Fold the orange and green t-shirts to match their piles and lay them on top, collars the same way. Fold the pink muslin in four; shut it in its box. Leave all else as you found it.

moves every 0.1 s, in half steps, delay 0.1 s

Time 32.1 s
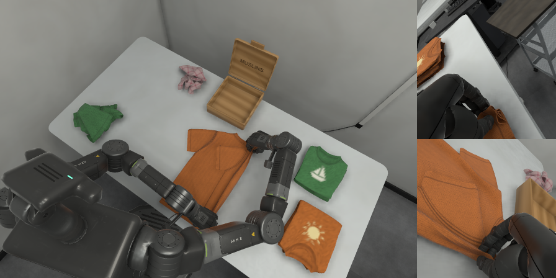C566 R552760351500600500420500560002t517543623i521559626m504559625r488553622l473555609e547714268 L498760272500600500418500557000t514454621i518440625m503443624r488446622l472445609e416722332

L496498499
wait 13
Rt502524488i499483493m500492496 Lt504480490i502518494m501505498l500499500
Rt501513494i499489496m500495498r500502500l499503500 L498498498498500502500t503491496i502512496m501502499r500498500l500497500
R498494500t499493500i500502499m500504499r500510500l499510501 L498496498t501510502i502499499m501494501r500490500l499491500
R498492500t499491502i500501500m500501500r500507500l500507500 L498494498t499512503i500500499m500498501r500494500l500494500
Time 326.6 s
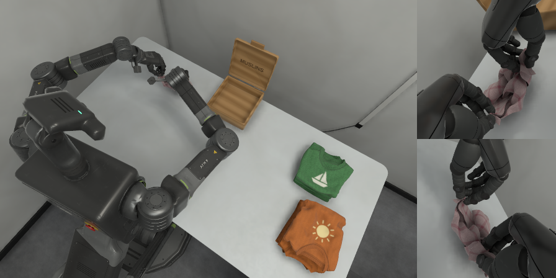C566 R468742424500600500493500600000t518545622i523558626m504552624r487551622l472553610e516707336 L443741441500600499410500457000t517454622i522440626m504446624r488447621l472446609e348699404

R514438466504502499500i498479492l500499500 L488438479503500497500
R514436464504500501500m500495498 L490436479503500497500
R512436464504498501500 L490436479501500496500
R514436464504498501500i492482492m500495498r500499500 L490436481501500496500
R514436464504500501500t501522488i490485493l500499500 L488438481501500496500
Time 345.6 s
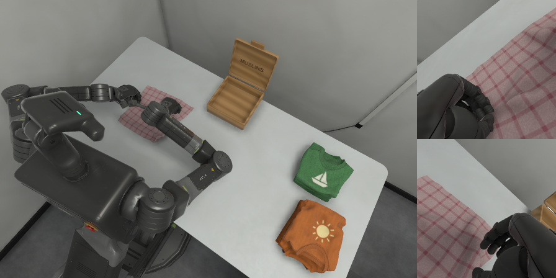C566 R458745389493600502538500592028t515525625i521568625m504568626r487569622l473571610e510732324 L415763414506600496443500418000t517454619i521441623m505442623r488440621l473438610e319710386

Lt499502502i500503500r500503500l500503500
Lt499505502i500501500m499498501
Lt499506503i500500501m499498502r500502500
Ll500501500
hold
Lt501497499i500502500m500500501r500501500l500501500
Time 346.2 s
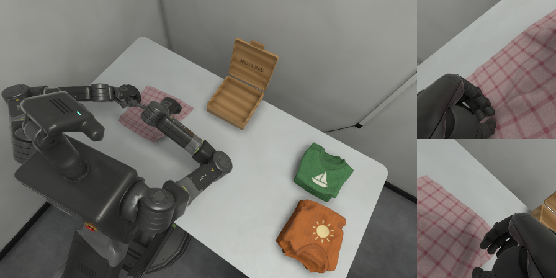C566 R458745389493600502538500592028t515525625i521568625m504568626r487569622l473571610e510732324 L415763414506600497443501418002t515460622i521443624m504443623r488444621l472442610e319710386

Lt501492498i500504499m500501501l500501500
Lt502486494i500508497m500503499r500501500l500501500
Lt502484493i500509497m500503500r500502500l500502500
L497504497t503479490i499512496m500505499
Lt503478489i499513495
Lt503478489i499514495m500504499r500502500l500501500
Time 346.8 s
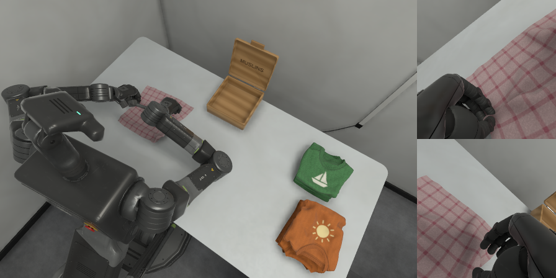C566 R458745389493600502538500592028t515525625i521568625m504568626r487569622l473571610e510732324 L415763414506600497443501418000t515456622i520444624m504447623r488446621l472444609e319710386

Lt503477488i500515494m501504498l500502500
Lr500502500
Lt503477488m501504498
hold
hold
hold
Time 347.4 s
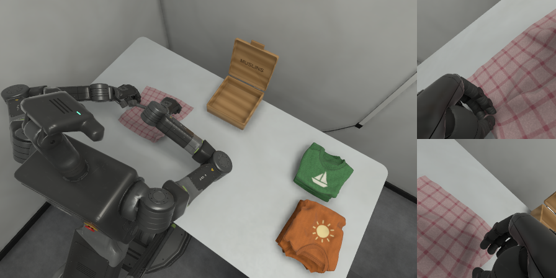C566 R458745389493600502538500592028t515525625i521568625m504568626r487569622l473571610e510732324 L415763414506600497443501418000t516455621i523445624m505447623r488448621l472446609e319710386

L498496498
hold
L498492498i497515494
L497490497498500502500m500505498
L487488505t503477488l500501500
L476494513r500501500
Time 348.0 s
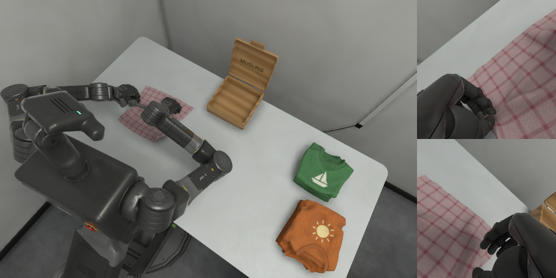C566 R458745389493600502538500592028t515525625i521568625m504568626r487569622l473571610e510732324 L414761414505600495443499418000t515455621i521444625m505447623r488448621l472446609e318709386

L470496516
L470496516i499516493m500505498
L472496516
L472496514
L470498514t503477488
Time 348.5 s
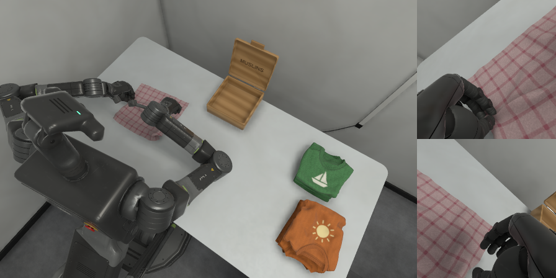C566 R458745389493600502538500592028t515525625i521568625m504568626r487569622l473571610e510732324 L406761419505600495443499418000t516455621i523445625m504447623r488449621l472447609e312704383

L470498516
L472496516
L474496515m500506498l500501500
L484496507
Lt503477488
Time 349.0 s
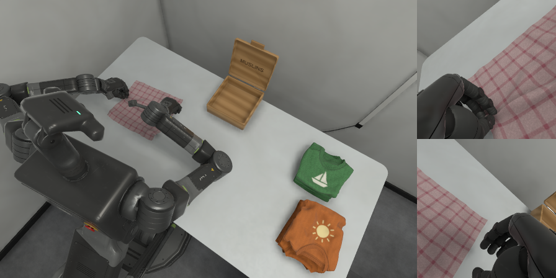C566 R458745389493600502538500592028t515525625i521568625m504568626r487569622l473571610e510732324 L399761423505600495443499418000t516454621i524445625m504447624r488449621l472447610e308700380

L500498498r500501500
hold
hold
R487514505500506500500
R472532514502510500500t500501500m500499500r500499500l500499500
R465540517500512500500i500499500
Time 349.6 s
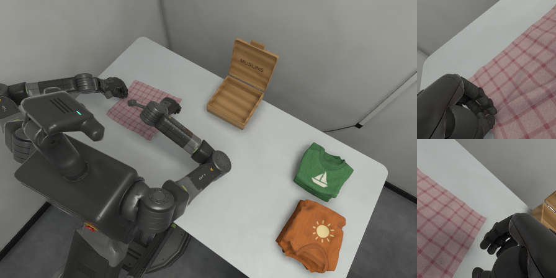C566 R455749390493600503541500591028t515525625i521568625m504568626r487569622l473571610e507733325 L399761423505600495443499418000t516454622i524445625m504447624r488450621l472448609e308700380

R470538516500512500500 Li496516493
R481536510
R493534503
R500532498 Lt504477488i498517493
R501528496
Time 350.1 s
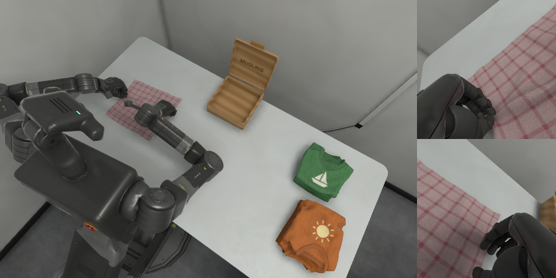C566 R451759393494600503546500589026t516526625i521567625m504567626r487568622l473570610e502737324 L399761423505600495443499418000t515454622i521444625m504448624r488450621l472448609e308700380

R500518498
Lt504476488l500501500
R500498498 Lr500501500
Lm501506497
hold
Li498518492
R500500498
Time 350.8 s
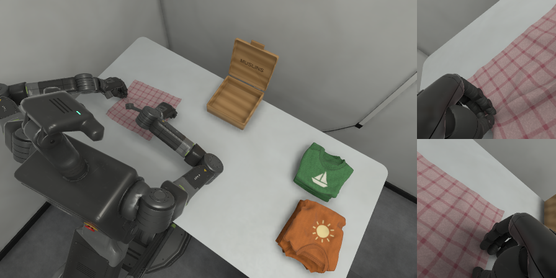C566 R451761393494600503546500589026t516526625i521567625m504567626r487568622l473570610e502738323 L399761423505600495443499418000t515454622i522444625m504447624r488451621l472449609e308700380

R500502498 Lt504476487
R500504498 Li496517493
R502504498
R500506498
R500506498 Lm500507497
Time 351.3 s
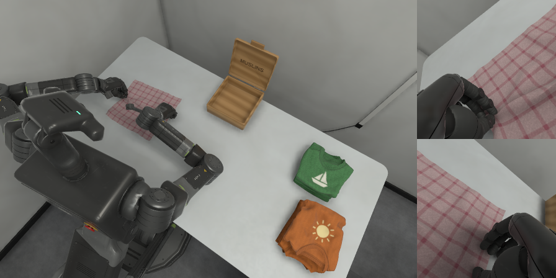C566 R451762393494600503546500589026t516526625i521567625m504567625r487568622l473570610e502739323 L399761423505600495443499418000t516454622i524445625m504447624r488451621l472449609e308700380

hold
R500506498500500500500
hold
Rt499501500
Rm500502501
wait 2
R501504496m500501500r500497500l500497500
Rt500507499i500498500m500499500r500494500l500494500
Rt501512497i500495499m500498499
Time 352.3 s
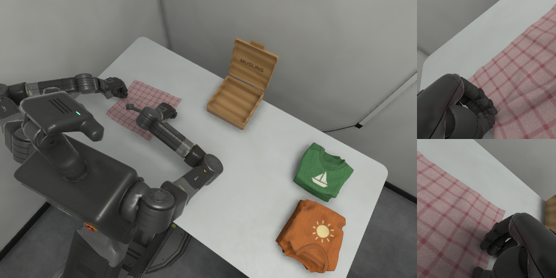C566 R451762393494600504546500589026t515526625i521567625m504567625r487566622l473569610e502739323 L399761423505600495443499418000t516454622i524445625m504447624r488451621l472449609e308700380

Rt501515496i500493498m500496499
Rt502517494i500491497m500495499r500498500l500498499
Rt501513496i500493498 L500496498
R501504496t501507497m500497500r500498500l500498500
Rt500502500i500497500
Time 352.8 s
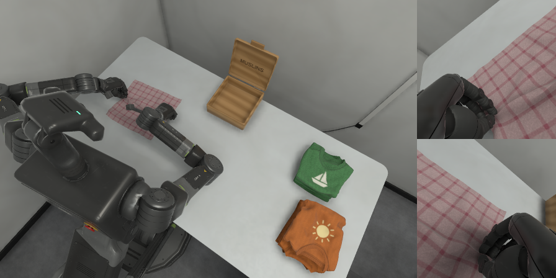C566 R451763393494600504546500589000t517545620i521559623m504560623r487561622l473563609e502739323 L399761423505600495443499418000t516454622i524445625m504447624r488451621l472449609e308700380

Rt500500501i500498500m500500501r500498500l500498500
R498504498t500497502i500499501l500498500
Rt499496502i500500501m500501502r500498500l500497500
Rt499495502i500501501r500498500
Rm500501502r500498500l500498500
Rr500498500
Rt500502500i500499500m500500501l500499500
Rt501507498i500496499m500499501
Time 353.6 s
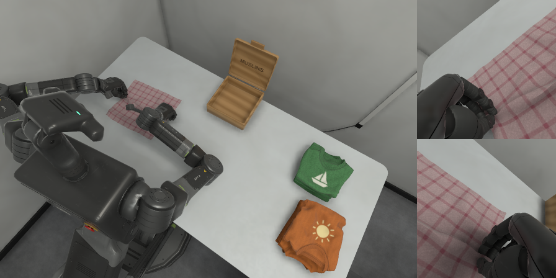C566 R451763393494600504546499589003t516540622i521558624m504558623r487556622l473559609e502739323 L399761423505600495443499418000t516454622i524445625m504447624r488451621l472449609e308700380

R501504496t502514495i500493498m500497500r500499500l500499500
Rt502517492i500491497m500496499l500499500
Rt503521489i499488495m500495498r500498500l500498500
Rt503522489i499487495
Rm500495499
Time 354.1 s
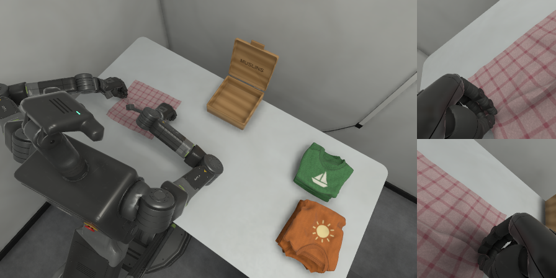C566 R451763393494600504546499589000t516545621i521556624m504555623r487555622l473557609e502739323 L399761423505600495443499418000t516454622i524445625m504447624r488451621l472449609e308700380

hold
R500506498t503522489i499486495m500495499r500499500l500499500
Ri499485494
Rr500499500l500498500
R501506496t503523488m501495498r500499500
Rr500499500
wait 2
R499498496 L502494498502500500500
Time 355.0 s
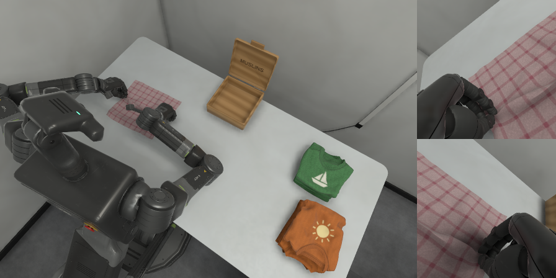C566 R451763393494600504546499589000t516545622i521556624m505554623r488553622l473554609e502739322 L399761423505600495443499418000t516454622i524445625m504447624r488451621l472449609e308700380

R498490498 L502490498
R498484500498498500500 L503488497502500498500
R498476498 L503486497
R498468498 L503476497
R500460498 L500462498
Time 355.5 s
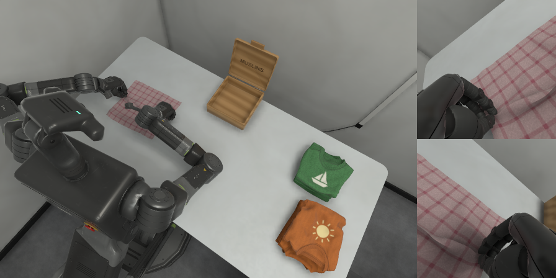C566 R450758393494600503545500589000t516545622i521557624m505554623r488552622l473554609e501738325 L399758423506600496443500418000t516454622i524445625m504447624r488451621l472449609e308699380

R500456498 L500456498
R502454500e508470527 L500454498
R502454500e518458531 L500454498
R502456498e520452529 L502454498
R502452498e520450527 L502454498502502498500
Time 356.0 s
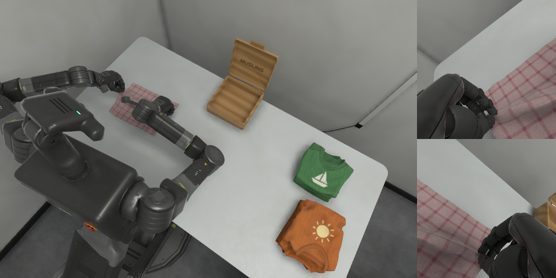C566 R450747393494600503545500589000t516545622i521557624m505554623r488552622l473554609e504729331 L399746423506600496443500418000t516454622i524445625m504447624r488451621l472449609e307696380

R504452499502498498500e521448525 L504450499505504497500
R504450499504496499500e521448523 L504450499
R504450501504496499500e521446523 L504450499502502498500
R504450501504496499500e520442521 L504450499505504497500
R504452501505496497500e519442517 L504452499505504497500
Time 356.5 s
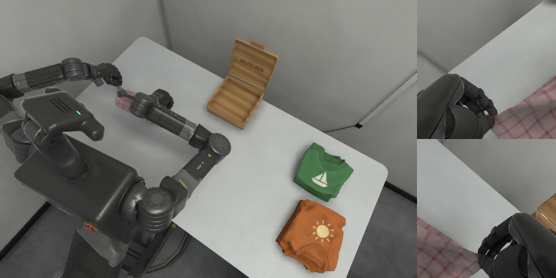C566 R451735394495600506543497590000t516545622i521557624m505554623r488552622l473554609e510715337 L400734423508600500441504419000t516454622i524445625m504447624r488451621l472449609e306693380

R514456503507496497500e524446510 L513456505505504495500
R523464509509498496500e526460502 L524462510508502494500
R530466513509498496500 L528466513510502494500
R530466513511496496500 L528466513510504494500
R528466513511496496500 L528466513510504494500
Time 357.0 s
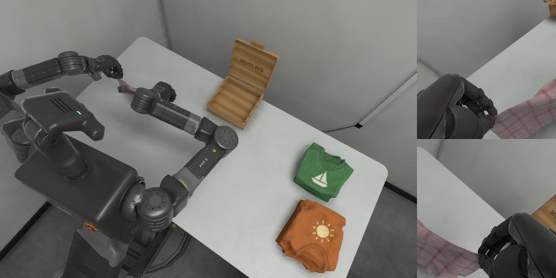C566 R457725397498599513540489591000t516545622i521557624m505554623r488552622l473554609e516706337 L406724426513599506439513422000t516454622i524445625m504447624r488451621l472449609e309693383

R528468513511496496500 L529468515510504492500
R534478520511498496500 L532478522508502492500
R541490528509498496500 L537490527508502494500e528508523
R542496530509498496500 L542494530508502494500
R544494531509498496500 L544494533510502494500
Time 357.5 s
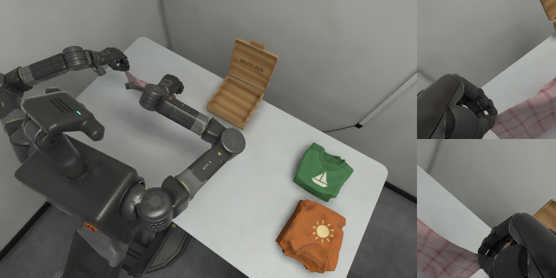C566 R466721404502598522537479590000t515545622i521557624m505554623r488552622l473554609e521704333 L415720433519597513438522425000t516454622i524445625m504447624r488451621l472449609e316695389

R542494530509498496500 L542496530508502494500
R542496530511498496500 L542494530508502494500
R542498530511498496500 L542494532508502494500
R541496528509498498500 L538494529510502494500
R527496516506498499500 L525496516
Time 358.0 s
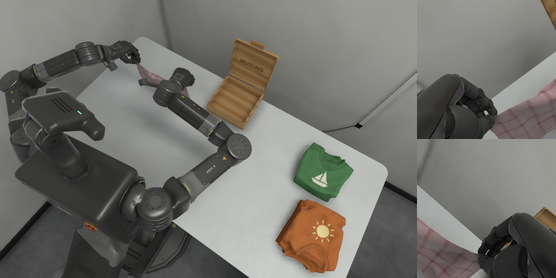C566 R477720413504595529535471589000t515545622i521557624m505554623r488552622l473554609e526704328 L426719442525595518438530428000t516454622i524445625m504447624r488451621l472449609e325699394

hold
hold
hold
R500498498
hold
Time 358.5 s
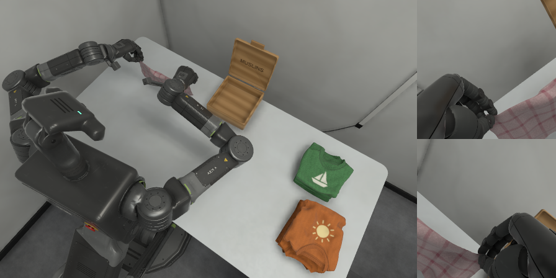C566 R478720413504595531534470589000t515545622i521557624m505554623r488552622l473554609e526704327 L427719443525595520438531428000t516454622i524445625m504447624r488451621l472449609e326700394

hold
hold
hold
hold
hold
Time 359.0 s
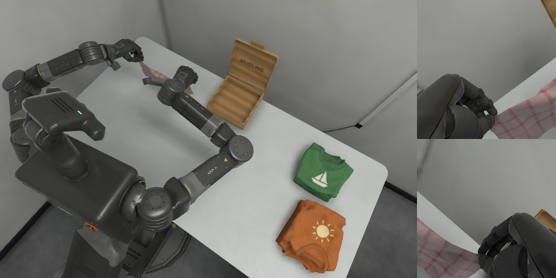C566 R478720414504595531534470589000t515545622i521557624m505554623r488552622l473554609e526704327 L427719443525595519438531428000t516454622i524445625m504447624r488451621l472449609e326700394

hold
hold
hold
hold
hold
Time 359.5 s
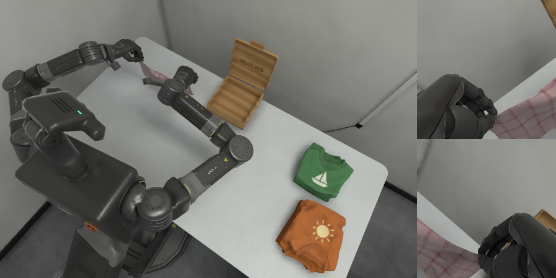C566 R478720414504595531534470589000t515545622i521557624m505554623r488552622l473554609e526704327 L427719443525595519438531428000t516454622i524445625m504447624r488451621l472449609e326700394

hold
hold
hold
hold
hold
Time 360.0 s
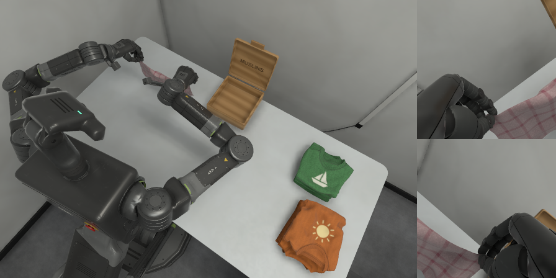C566 R478720414504595531534470589000t515545622i521557624m505554623r488552622l473554609e526704327 L427719443525595519438531428000t516454622i524445625m504447624r488451621l472449609e326700394

hold
hold
hold
R498510489505500497500 L495512493502500498500
R498524483507500495500 L491526488505502495500
R497532477509500496500 L488536483508502494500
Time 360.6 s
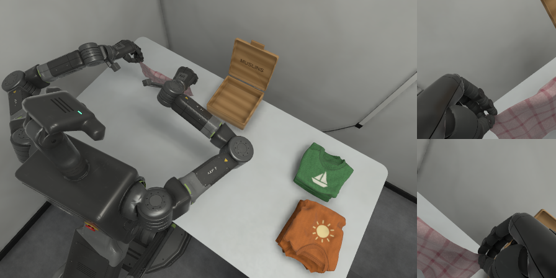C566 R478723412506594533534467588000t515545622i521557624m505554623r488552622l473554609e527706326 L426722442527594521438533429000t516454622i524445625m504447624r488451621l472449609e323701393

R497530477511500496500 L488534483508500494500
R491528477509500498500 L488532481505500495500
R488526479507500497500 L488526479505500495500
R489524477507500497500 L487524476505500495500
R487526475507500497500 L485524476505500495500
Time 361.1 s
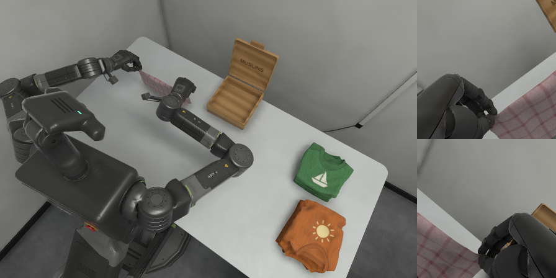C566 R476730407508591540533460585000t515545622i521557624m505554623r488552622l473554609e527713321 L423730438532591526440540431000t516454622i524445625m504447624r488451621l472449609e317704387

R486528472 L484528472505500497500
R484532470502500498500 L484530470
R483532467504500499500 L483532467502500498500
R481534467 L483532467
R481532467 L483532465502500498500
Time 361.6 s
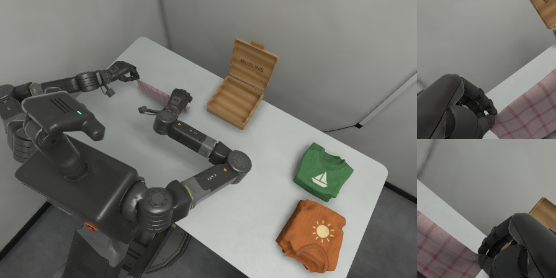C566 R471739400509590543532456584000t515545622i521557624m505554623r488552622l473554609e526720317 L418739430534590528441544432000t516454622i524445625m504447624r488451621l472449609e311705381

R483532467502500500500e495520487 L483532467
R483534465502500498500e495518485 L481534465500500498500
R483534465502500498500 L481532467500500498500
R483530467 L483530467
R484528472 L484528470
